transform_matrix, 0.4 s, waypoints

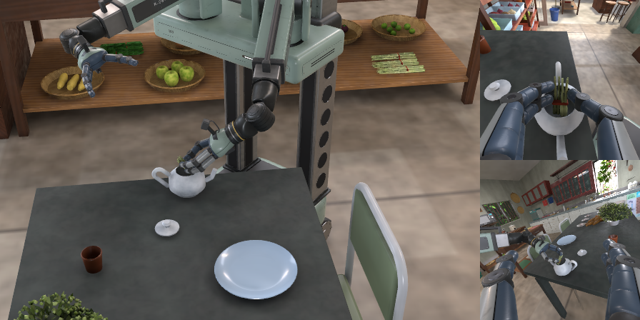R 550 -54 277, 24 97 -7, 92 -25 -29, 126, tips 0 -75 146, 12 74 147, -12 74 147. L 550 215 96, 53 -63 -57, -77 -64 0, 20, tips 0 20 145, 12 -16 146, -12 -18 146. Camera 1618 1260 1149, -64 -51 -58, -62 78 -1
right matrix: 0.296 0.923 0.244 0.550 -0.004 -0.255 0.967 -0.054 0.955 -0.287 -0.072 0.277; gripper: 0.126; thumb: 0.000 -0.075 0.146; index: 0.012 0.074 0.147; middle: -0.012 0.074 0.147
left matrix: 0.366 -0.767 0.527 0.550 -0.440 -0.641 -0.629 0.215 0.820 -0.002 -0.572 0.096; gripper: 0.020; thumb: 0.000 0.020 0.145; index: 0.012 -0.016 0.146; middle: -0.012 -0.018 0.146

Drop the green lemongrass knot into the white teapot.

left matrix: 0.367 -0.767 0.526 0.550 -0.441 -0.641 -0.628 0.215 0.819 -0.002 -0.573 0.096; gripper: 0.034; thumb: 0.000 0.029 0.145; index: 0.012 -0.025 0.146; middle: -0.012 -0.027 0.146
